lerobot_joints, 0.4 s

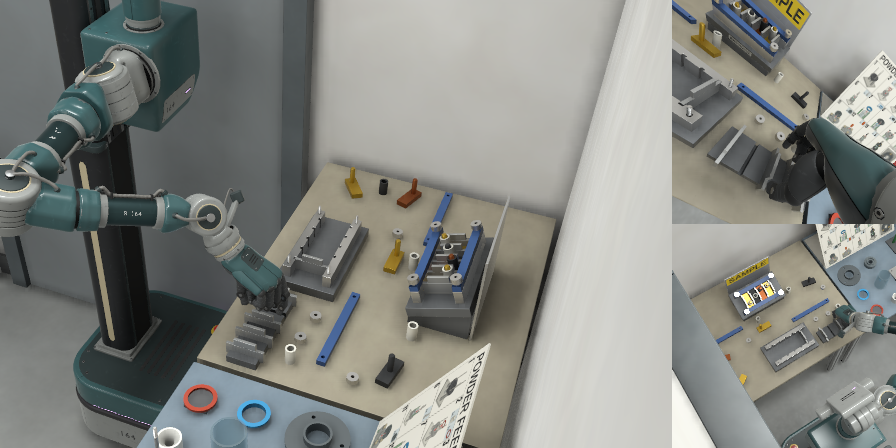R joints 102 88 -120 126 49 -49 53, 446 -310 68, 0 1 -100, 100 1 0, 36, tips 15 12 124, 15 82 125, 6 43 74, -10 40 66, -22 40 59. Torso joints 633. Base. Camera 909 -1338 1170, -24 74 -63, 94 34 5
{"j1.pos": 101.6, "j2.pos": 88.3, "j3.pos": -119.7, "j4.pos": 126.3, "j5.pos": 49.4, "j6.pos": -48.7, "j7.pos": 53.5, "grip.pos": 37, "thumb_x.pos": 15.3, "thumb_y.pos": 11.8, "thumb_z.pos": 124.2, "index_x.pos": 15.3, "index_y.pos": 81.6, "index_z.pos": 125.4, "middle_x.pos": 6.3, "middle_y.pos": 43.2, "middle_z.pos": 74.2, "ring_x.pos": -9.7, "ring_y.pos": 40.3, "ring_z.pos": 66.3, "little_x.pos": -21.8, "little_y.pos": 39.5, "little_z.pos": 59.3, "t1.pos": 632.6, "forward.pos": 0.0, "left.pos": 0.0, "turn_left.pos": 0.0}

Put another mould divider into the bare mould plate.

{"j1.pos": 100.6, "j2.pos": 87.8, "j3.pos": -120.2, "j4.pos": 126.3, "j5.pos": 46.7, "j6.pos": -48.5, "j7.pos": 56.0, "grip.pos": 37, "thumb_x.pos": 15.6, "thumb_y.pos": 12.1, "thumb_z.pos": 124.2, "index_x.pos": 15.3, "index_y.pos": 81.1, "index_z.pos": 125.4, "middle_x.pos": 6.3, "middle_y.pos": 43.2, "middle_z.pos": 74.3, "ring_x.pos": -9.8, "ring_y.pos": 40.2, "ring_z.pos": 65.6, "little_x.pos": -21.6, "little_y.pos": 39.5, "little_z.pos": 59.4, "t1.pos": 632.6, "forward.pos": 0.0, "left.pos": -0.2, "turn_left.pos": 0.0}
